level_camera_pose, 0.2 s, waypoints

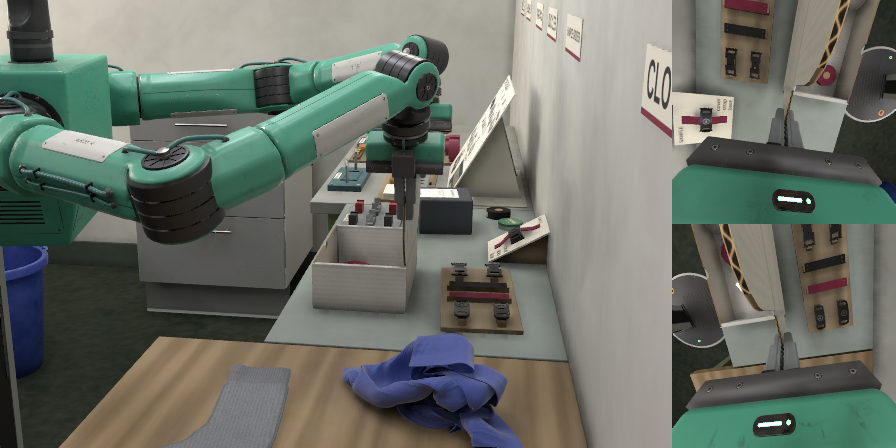R 104 334 1261, 4 97 25, 99 0 -15, 2. L 152 334 1548, -4 97 -25, -99 0 16, 2. Base. Camera 513, 0 27 96, 100 0 0
R526583565504597525599500485002 L538584637496597475401500516002 B500500500

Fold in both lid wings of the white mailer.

R526583565504597525598500482001 L538584637497597475401500514001
